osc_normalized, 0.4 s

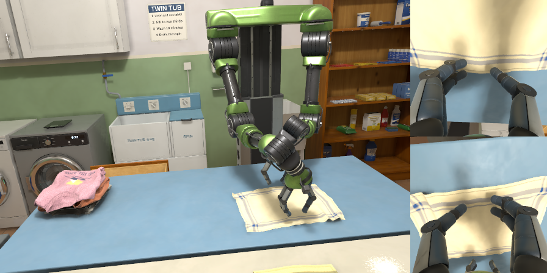R 641 -74 897, 1 -3 -100, 1 -100 3, 42, tips 0 -30 145, 12 29 147, -12 29 146. L 419 -71 897, 0 -1 -100, 1 -100 1, 41, tips 0 30 145, 12 -29 146, -12 -29 147. Base. Camera 1482 -430 1458, -95 7 -31, 9 99 -6

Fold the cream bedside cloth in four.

[0.000, -0.008, -0.107, 0.000, 0.000, 0.000, 0.33, 0.000, 0.000, 0.000, 0.000, 0.000, 0.000, 0.000, 0.000, 0.000, -0.016, -0.015, -0.104, 0.002, 0.004, 0.024, 0.34, 0.000, 0.000, 0.000, 0.000, 0.000, 0.000, 0.000, 0.000, 0.000, 0.000, 0.000, 0.000]
